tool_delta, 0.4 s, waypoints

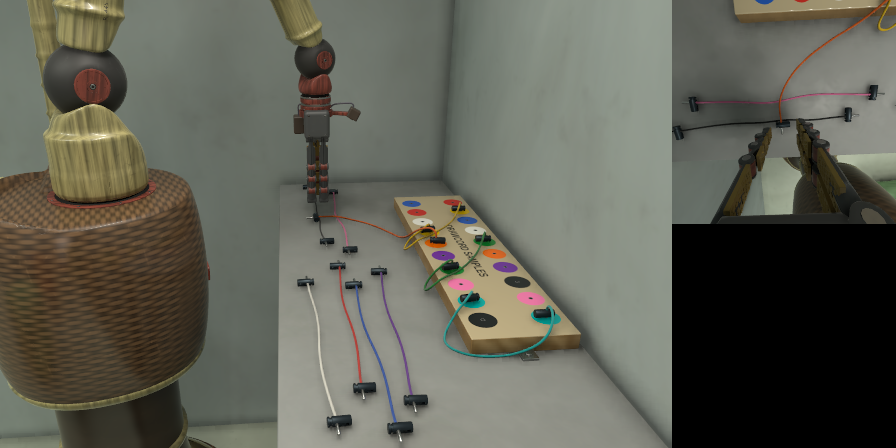R -42 402 1196, 0 100 0, 9 0 -100, 40. Base. Camera 475, 0 37 93, 100 0 0

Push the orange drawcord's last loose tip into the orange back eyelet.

R513496543500488490500 B500500500
